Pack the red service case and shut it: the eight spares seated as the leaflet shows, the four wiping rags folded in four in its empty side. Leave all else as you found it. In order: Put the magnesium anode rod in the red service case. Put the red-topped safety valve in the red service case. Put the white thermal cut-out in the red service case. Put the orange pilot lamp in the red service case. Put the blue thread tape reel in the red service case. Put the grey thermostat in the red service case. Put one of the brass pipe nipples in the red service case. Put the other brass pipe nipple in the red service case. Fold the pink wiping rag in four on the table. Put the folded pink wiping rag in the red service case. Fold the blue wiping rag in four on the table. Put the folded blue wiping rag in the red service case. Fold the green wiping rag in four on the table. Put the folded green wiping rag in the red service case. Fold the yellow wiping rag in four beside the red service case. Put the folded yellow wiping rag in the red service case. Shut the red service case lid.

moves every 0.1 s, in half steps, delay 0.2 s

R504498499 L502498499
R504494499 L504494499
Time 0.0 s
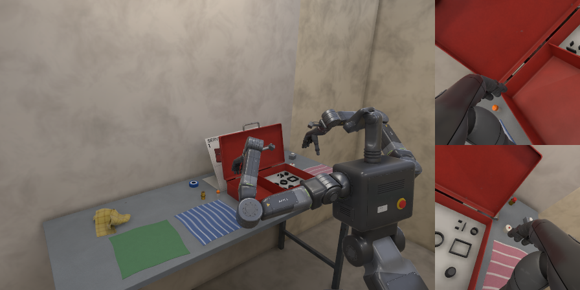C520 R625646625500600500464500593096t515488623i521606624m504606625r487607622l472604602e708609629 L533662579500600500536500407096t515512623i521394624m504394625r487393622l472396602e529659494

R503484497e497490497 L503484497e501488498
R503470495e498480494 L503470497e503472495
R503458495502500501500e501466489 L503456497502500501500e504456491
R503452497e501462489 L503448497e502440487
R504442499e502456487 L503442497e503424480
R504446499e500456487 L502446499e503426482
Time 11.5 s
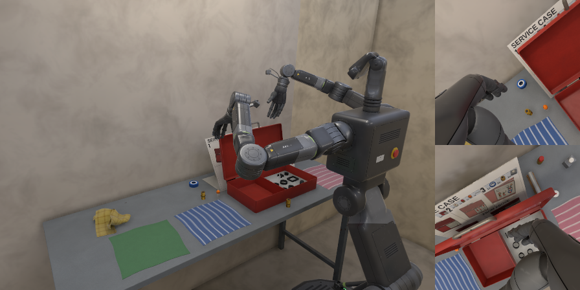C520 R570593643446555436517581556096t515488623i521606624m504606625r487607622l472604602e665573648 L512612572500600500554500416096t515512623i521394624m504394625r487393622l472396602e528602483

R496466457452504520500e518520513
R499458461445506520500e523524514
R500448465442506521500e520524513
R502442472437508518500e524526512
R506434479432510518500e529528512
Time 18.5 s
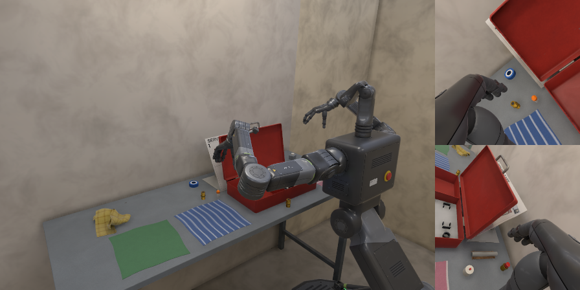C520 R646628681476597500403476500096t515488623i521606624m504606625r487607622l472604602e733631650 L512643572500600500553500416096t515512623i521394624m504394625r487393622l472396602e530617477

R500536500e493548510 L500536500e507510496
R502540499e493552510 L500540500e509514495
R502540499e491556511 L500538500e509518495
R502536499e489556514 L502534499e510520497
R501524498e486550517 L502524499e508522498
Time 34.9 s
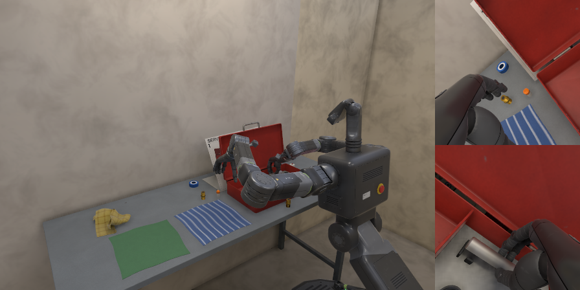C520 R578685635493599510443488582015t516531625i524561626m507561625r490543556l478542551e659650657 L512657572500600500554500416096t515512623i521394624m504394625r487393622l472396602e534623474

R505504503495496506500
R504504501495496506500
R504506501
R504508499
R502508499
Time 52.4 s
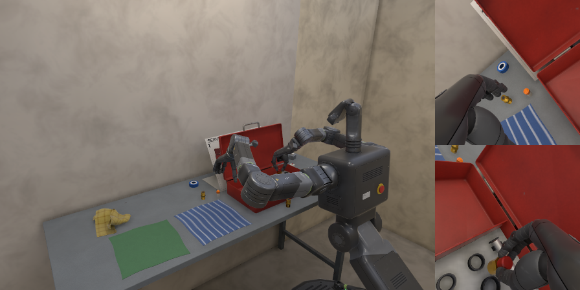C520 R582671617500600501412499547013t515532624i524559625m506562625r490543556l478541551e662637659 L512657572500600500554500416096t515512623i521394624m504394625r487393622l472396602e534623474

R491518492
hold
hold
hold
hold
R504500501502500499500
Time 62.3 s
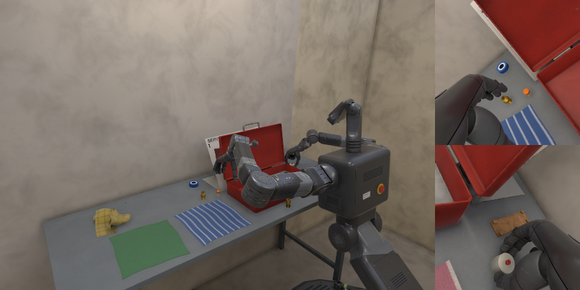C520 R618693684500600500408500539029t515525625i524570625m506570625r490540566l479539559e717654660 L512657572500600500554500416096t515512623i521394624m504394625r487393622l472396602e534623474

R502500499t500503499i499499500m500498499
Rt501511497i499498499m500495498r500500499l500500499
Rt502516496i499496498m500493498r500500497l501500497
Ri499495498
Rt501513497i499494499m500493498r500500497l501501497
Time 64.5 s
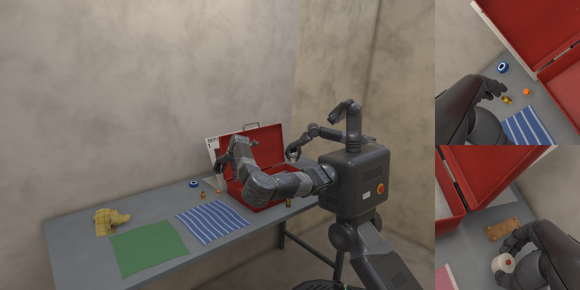C520 R619681683500600500408500539025t515528624i524566626m506568625r490542556l478542551e716651661 L512657572500600500554500416096t515512623i521394624m504394625r487393622l472396602e534623474

R507462440500502500500
R502478429e502484499
R500486421500504500500t501514496m500492497r500501500e498484501
R499490417500504500500t501516496i499493498m500491497
R496492416499504498500t501517496i499492498m500490497
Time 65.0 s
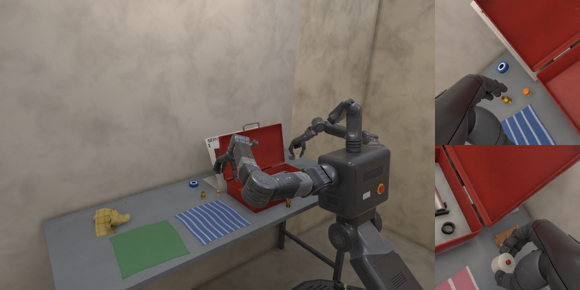C520 R620671669500600500408500540025t515528624i524566626m506568625r490542556l478542551e718646661 L512657572500600500554500416096t515512623i521394624m504394625r487393622l472396602e534623474

R489492420500504500500t501517495
R479494427500504500500
R465500431498504501500
R454504434
R446506437500502500500
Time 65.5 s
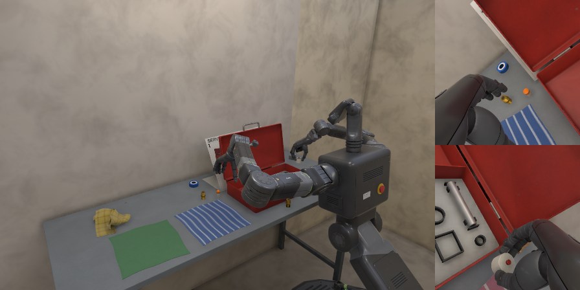C520 R617669650500600501410500544024t515528624i524566625m506568625r490543556l478542551e713643662 L512657572500600500554500416096t515512623i521394624m504394625r487393622l472396602e534623474

R445504439501502502500
R445504439501504502500e409490503
R447506440501504502500e412488499
R450512444
R454520449501502502500
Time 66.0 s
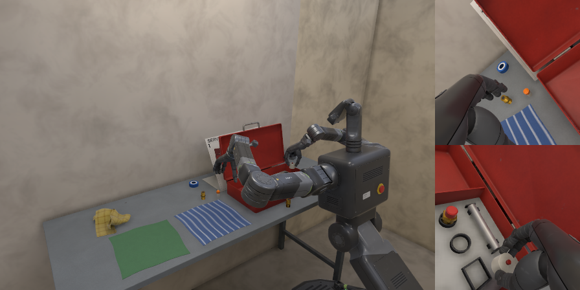C520 R603671634500600500411500546024t515528624i524566625m506568625r490543556l478542551e692643665 L512657572500600500554500416096t515512623i521394624m504394625r487393622l472396602e534623474

R460536457501502502500
R467550464
R476548476
R487536485
R496520493
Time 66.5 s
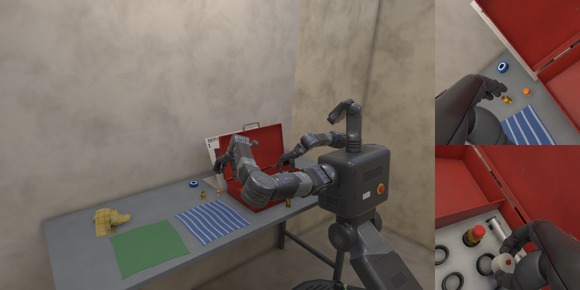C520 R593680623500600501412499547024t515528624i524566625m506568625r490543556l478542551e675645663 L512657572500600500554500416096t515512623i521394624m504394625r487393622l472396602e534623474

hold
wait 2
R502498501
R502500501502502501500
R502502501
R502506501502500501500
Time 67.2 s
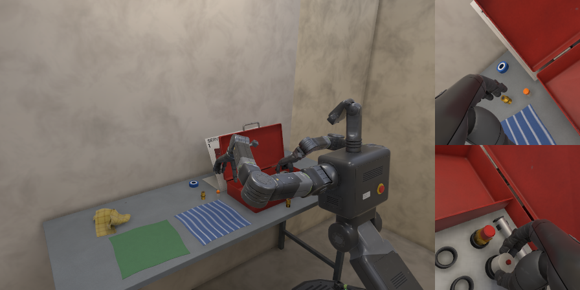C520 R591683621499600501412499547024t515528624i524566625m506568625r490543556l478542551e672648662 L512657572500600500554500416096t515512623i521394624m504394625r487393622l472396602e534623474

R502506501502500501500
R502508501
R502506499
R502508499
R502506499
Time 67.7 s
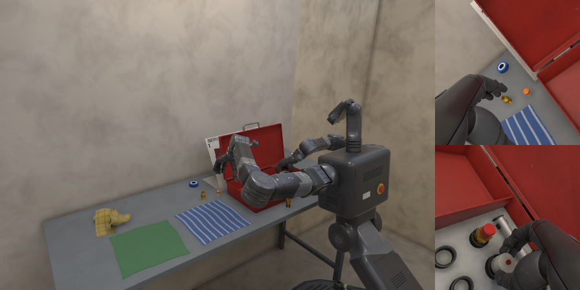C520 R591685622498600503412497548024t515528624i524566625m506568625r490543556l478542551e672649662 L512657572500600500554500416096t515512623i521394624m504394625r487393622l472396602e534623474

R502508501
R502506501
R502508501
R502506499m499489496
R502504499
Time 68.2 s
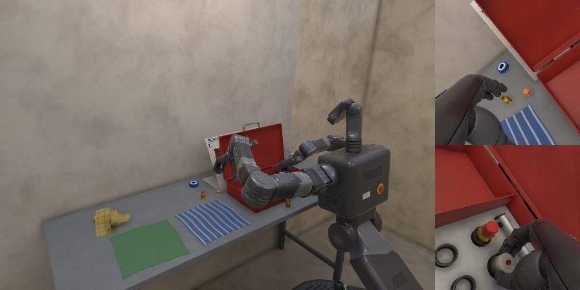C520 R591687622498600503412497548024t515528624i524566625m506568625r490543556l478542551e672651662 L512657572500600500554500416096t515512623i521394624m504394625r487393622l472396602e534623474

hold
hold
R502498501
hold
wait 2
Rt500510498i500496499m500494498
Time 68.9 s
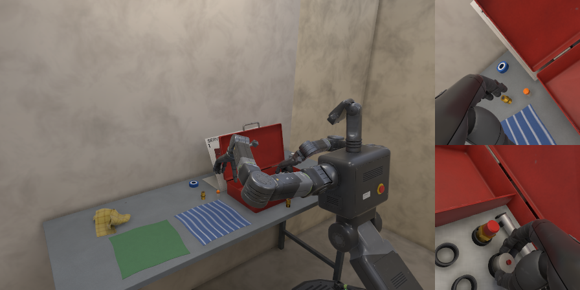C520 R591688622498600503412497548024t515528624i524565625m505568625r490543556l478542551e672651662 L512657572500600500554500416096t515512623i521394624m504394625r487393622l472396602e534623474

Rt500502500i500499500m500499500
Rt500499500i500501500m500501500
Rt500499500i500502500m500502500
R502500499t500498500i500502500m500502500
Rt500498500i500503500m500502500
Rt500492500i500507500m500507500r500498502l500499502
Ri500507500m501505500r500498504l500499503
Rt500495500r500498507l501498506
Rl500500504
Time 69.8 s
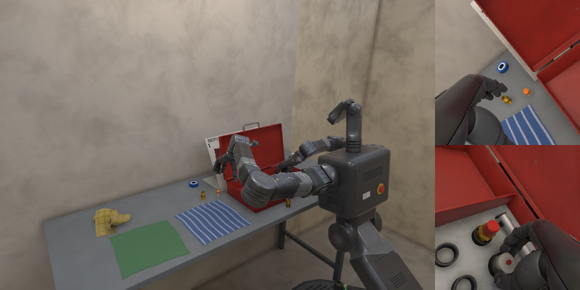C520 R591688622498600503412497548034t515523625i524570626m505572626r490543557l478541551e672651662 L512657572500600500554500416096t515512623i521394624m504394625r487393622l472396602e534623474

Rl500500502
Rr500500502l500500502
Rr500500502
Rr500500502
Rl501500501
Rl501500501
hold
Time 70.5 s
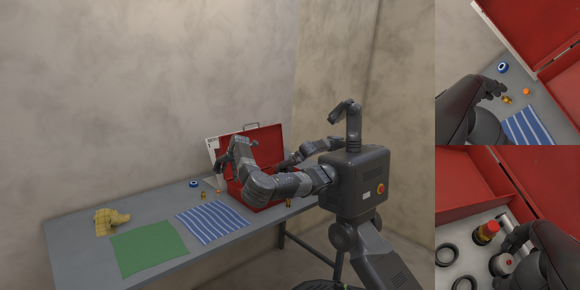C520 R591688622498600503412497548043t515518625i524575626m506576626r490541565l478540558e672651662 L512657572500600500554500416096t515512623i521394624m504394625r487393622l472396602e534623474

Rl500499501
hold
Li501500500m501500500r500516501l500505502
Li502500500r500543492l502529507
Li502500500m502500500r502562465l506558491
Lr503547448l507558463
Ll505532455
Ll501507467
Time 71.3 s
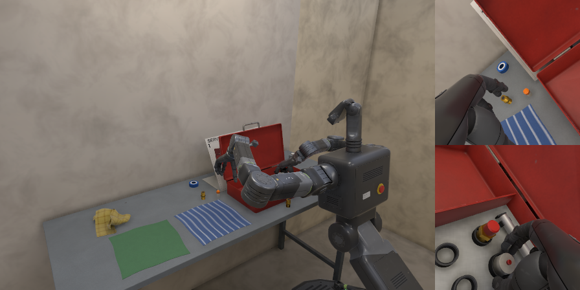C520 R591688622498600503412497548043t515518625i524575626m506576626r490541566l478539559e672651662 L512657572500600500554500416096t515512623i523395624m506394625r488451600l476443603e534623474

Ll500500489
R502496499t500499500i500501500m500501500 Lt500499500i500505501m500502500r500500495l500500495
R502482499t500494500i500506500m500506500 L501500504500502500500t500493501i500510501m500507500
R504462501 L498504509500504500500t500489501i501514501m500512500l500499498
R508440506 L496508514502506501500t500485501i501512500m500512500
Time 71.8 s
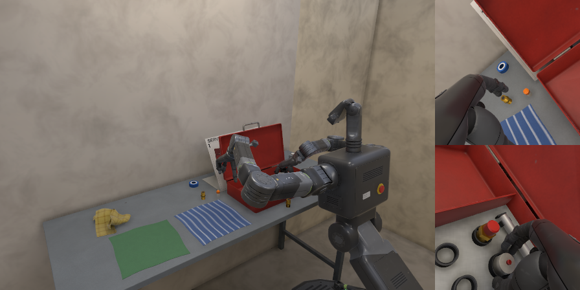C520 R591688622498600503412497548044t515518625i524576626m506576626r490541566l478539559e672651662 L512657572500600500554500416096t515511623i523398625m506395625r490460568l479462561e534623474

R516426512 L495512518502508501500t500487500i500511500m500512500
R531428526498500499500 L495512520502508501500t500488500i500511500m500512500
R546438543495500497500 L494514523502508501500t500487500i500512500m500512500
R557458559493500496500 L494512521502508501500t500487500i500511500m500512500
R563474567495502497500e593490511 L494512521501510502500t500489500i500505500m500511500
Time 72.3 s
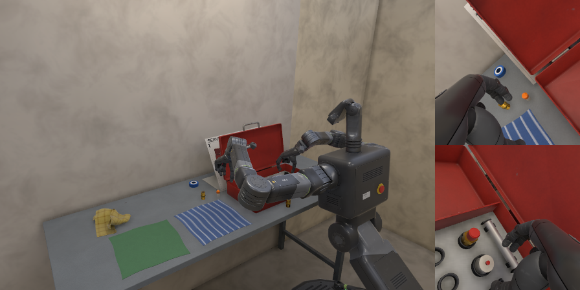C520 R594674624498600503412497548054t515512625i524581626m506582626r490541566l479539559e675644663 L511660575500600501549501413064t515493624i524416626m506412625r490460566l479461559e531627477

R566488570 L494512521501510502500t500498500i500504500m500505500
R567492572500502500500 L494512521502508501500t500498500m500504500
R567496572500502500500 L493512519502508501500t500496499i500504499m500503499
R567496572500504500500 L494512521502508501500t499500500i500501500m500501500
R567496572 L494512521502508501500t500497500i500502500m500502500
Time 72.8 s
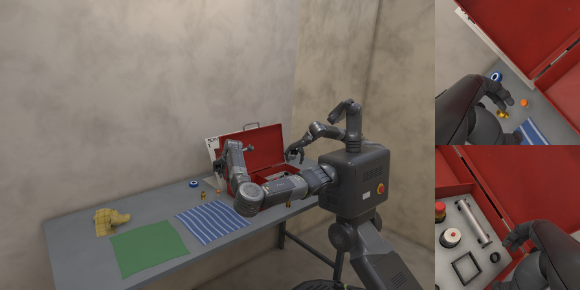C520 R609668640500600500413500549054t515512625i524581626m506582626r490541566l479539559e697642665 L508664580499600503542503409040t515481624i524427626m506426625r490460566l479461559e527637482

R567496572500504500500 L494514521502508501500t501488498i499506499m500506499r500499498l500500498
R564498575 L493512519501510502500t500499500i500499500m501500500r500499500l501500500
R557500575500504500500e568498476 L495512520501510502500m500498500r500500501l500500501
R541502582500506500500e547498482 L495512520502508501500
R524506589502508499500e520500490 L494514521502508501500i500499500
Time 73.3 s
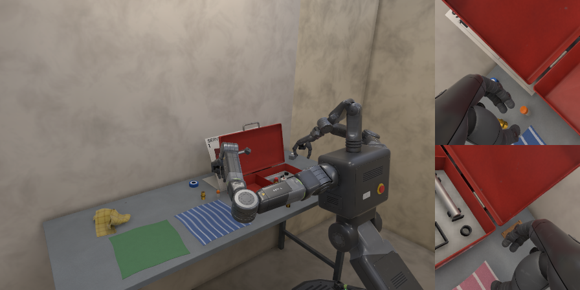C520 R624668658500600500414500551054t515512625i524581626m506582626r490541566l479539559e719644660 L506667586499600504535505407026t516472623i523432625m506431625r490459565l479461558e524648488

R510508593502510499500 L492514517502508501500e497524518
R505510594500510500500 L492516517502508501500
R503512595500510500500 L494518516502506499500
R501510596500510500500 L494516516
R501510596502512499500 L496516516500502500500
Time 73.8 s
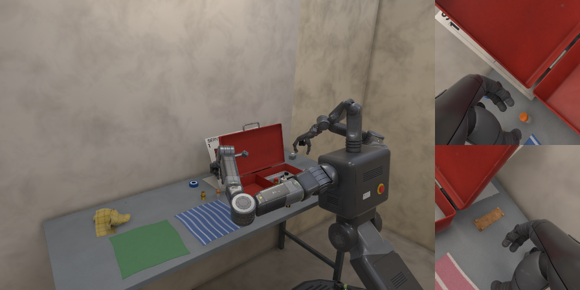C520 R630670683500600499418501558054t515512625i524581626m506582626r490541566l479539559e725645658 L504672591498600506528507404035t515478624i524428625m506428625r490460566l478461560e523655493

R502510593502512499500 L496518514
R502510593502510501500e472498510 L496518514
R502514591502510501500 L496518514
R497524584 L498518513
R491538578500506500500 L498520513
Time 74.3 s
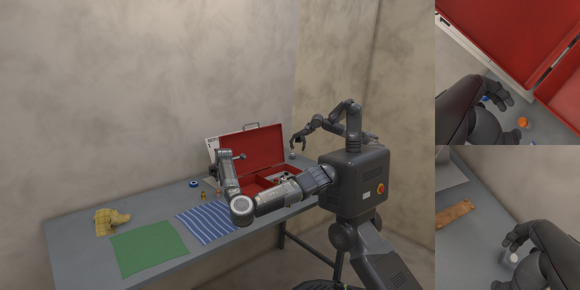C520 R630673707500600499424501565054t515512625i524581626m506582626r490541566l479539559e718646660 L502677595498600506527507404035t515478624i524428625m506428625r490460566l478461560e523659497

R488540560 L496516509
R491534542 L498512507
R496520522
R500508508502500501500 L502500499
hold
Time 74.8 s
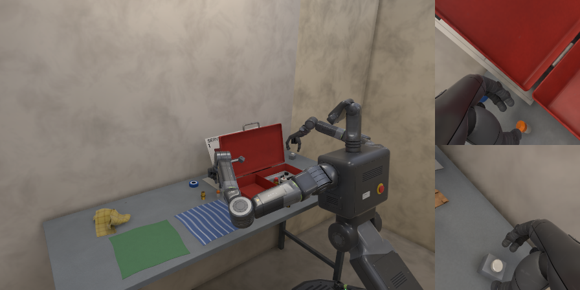C520 R628681722500600499426501567054t515512625i524581626m506582626r490541566l479539559e709649663 L501681598498600506527507404035t515478624i524428625m506428625r490460566l478461560e523662500

hold
hold
R501498498
hold
L504494499
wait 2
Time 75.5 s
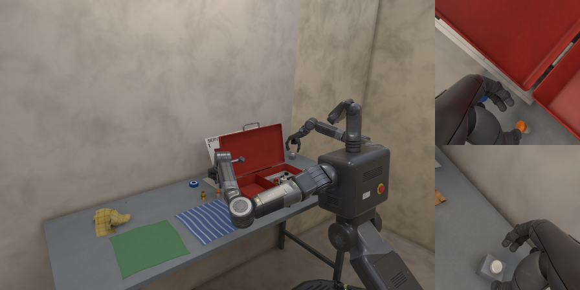C520 R628682723500600500426500567054t515512625i524581626m506582626r490541566l479539559e709649663 L501681598498600506527507404035t515478624i524428625m506428625r490460566l478461560e523662500

L501498498
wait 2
L502504499
L502512499
L501524498
L499530496
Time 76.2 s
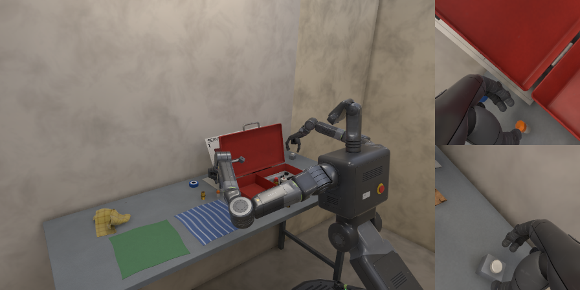C520 R628682723500600500426500567054t515512625i524581626m506582626r490541566l479539559e709649663 L501681598498600507527507404035t515478624i524428625m506428625r490460566l478461560e523662500

L499534496
L499532498501500502500
L499526498
L502518499
L501510498
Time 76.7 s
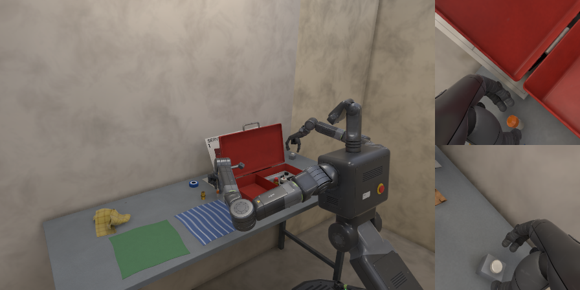C520 R628682723500600500426500567054t515512625i524581626m506582626r490541566l479539559e709649663 L501690597498600507527507404035t515478624i524428625m506428625r490460566l478461560e524663497

hold
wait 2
Lt500496500i500504500m500504500
Lt500495500
Li500504500m500504500
Lt500496500i500504500m500504500
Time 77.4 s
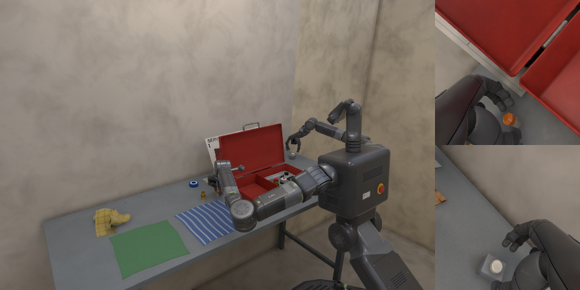C520 R628682723500600500426500567054t515512625i524581626m506582626r490541566l479539559e709649663 L501692597498600507527507404035t515478624i524428625m506428625r490460566l478461560e524664497

Lt500496500i500504500m500504500
Li500504500m500504500
L502498499t500496500i500505500m500504500
Li500505500m500504500
Lt500496500i500505500m500504500
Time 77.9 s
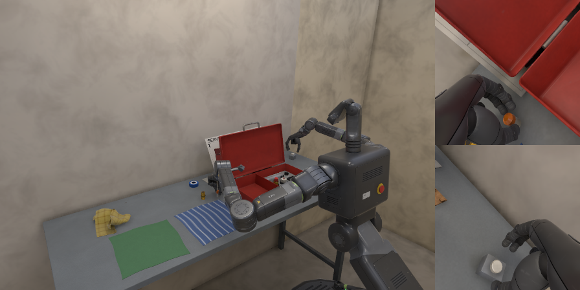C520 R628682723500600500426500567054t515512625i524581626m506582626r490541566l479539559e709649663 L501692597498600507527507404020t515470624i524435625m506435625r490460566l478461560e524664497

Lt500501500i500505500m501500500
Li500505500m500499500
Li500505500
Li500505500
Lt500499500i500503500m500501500
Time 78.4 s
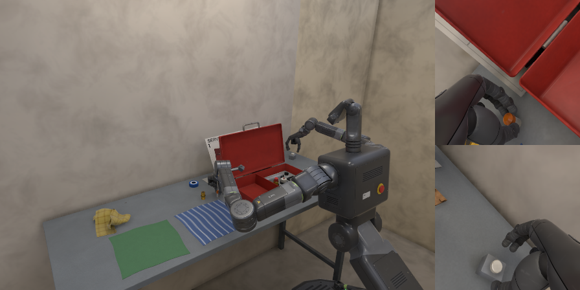C520 R628682723500600500426500567054t515512625i524581626m506582626r490541566l479539559e709649663 L501692597498600507527507404014t515469624i524443626m506437625r490460566l478461560e524664497

Lt501494499i499502499m500503499r500500499l501500499
Lt501493499i499502499m500504499r500500497l501500497
Lt501493499i499502499
Lt500493498i499503499m500504499r500500497l500500497
Lt500492497m500505498r500500497l500500498
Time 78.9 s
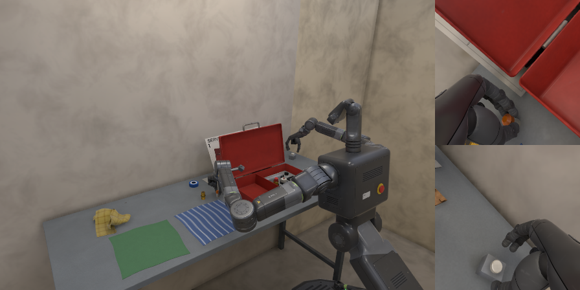C520 R628682723500600500426500567054t515512625i524581626m506582626r490541566l479539559e709649663 L501692597498600507527507404011t515468624i523447625m506438625r490460566l479461559e524664497

Lr500500497l501499498
Lt500491498i500504499m500507498r500500497l501499498
L502496499r500500497l500499498
L503480497t500491498l500500498
L505460496t500490497m500507497r500499498l500500498
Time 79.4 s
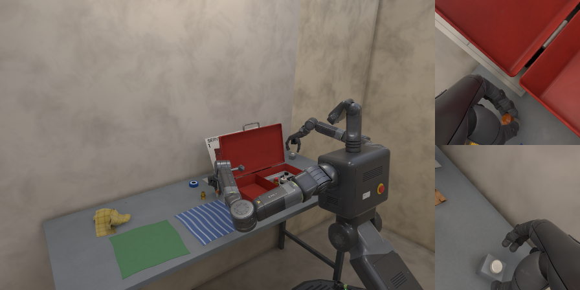C520 R628682723500600500426500567054t515512625i524581626m506582626r490541566l479539559e709649663 L501692597498600507527507404008t515467624i523448625m506438625r490460560l479460555e524664497

L508436491l500499498
L514424483t500489497i499503499m499509497r499499498
L520418477r499499499
L527422478r499499499l500499499
L539434484501502498500t500488497m500509496r500499499
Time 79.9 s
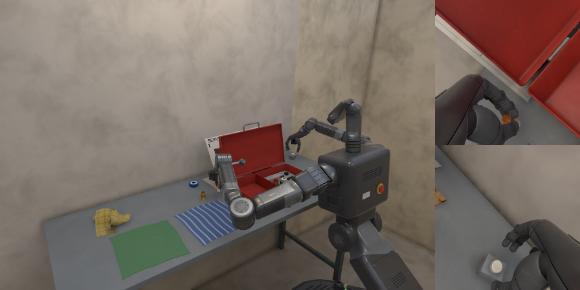C520 R628682723500600500426500567054t515512625i524581626m506582626r490541566l479539559e709649663 L502684596498600507527507404007t515466624i524449625m507438626r491459558l479459552e523661497

L555450495r500498499
L570470505499504498500t500488496
L581482512500506500500
L586490517t500487496
L589492518500504500500
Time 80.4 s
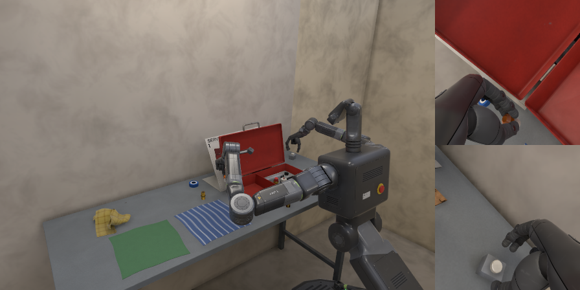C520 R628682723500600500426500567054t515512625i524581626m506582626r490541566l479539559e709649663 L513667593498600507526507404007t515466625i523450625m506439626r490457556l478458551e522656497

L586492523500504500500
L583494528
L581494535
L579496542
L577498544499502498500m499510495
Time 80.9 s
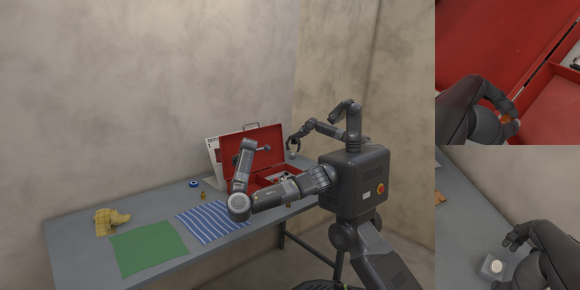C520 R628682723500600500426500567054t515512625i524581626m506582626r490541566l479539559e709649663 L534666599498600507522508403007t515466624i523450625m506439626r490457556l478458551e520661508

L577500544
L577500544
L576498545
L576498545e513490588
L576498545e513478582
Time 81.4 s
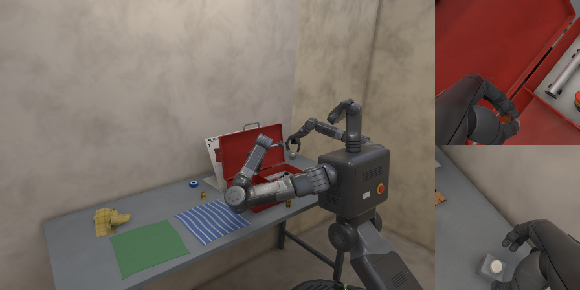C520 R628682723500600500426500567054t515512625i524581626m506582626r490541566l479539559e709649663 L551666608499600507521507403007t515466624i523450625m505439626r490457556l478458551e520665531

L576500545e514466575
L576500545e519468578
L576500545t499488496i500502499e520462575
L575498543e526464576
L575498543e534468575
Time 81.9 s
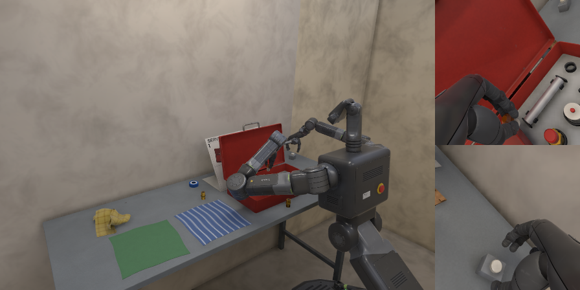C520 R628682723500600500426500567054t515512625i524581626m506582626r490541566l479539559e709649663 L572666621499600507521507403006t515466624i523450625m505439626r490457556l478458551e524660552

L573498543e535466571
L561498537t498488496i499500500e531470556
L545498524t498492497i500498500m500509496e527480542
L524498512
hold
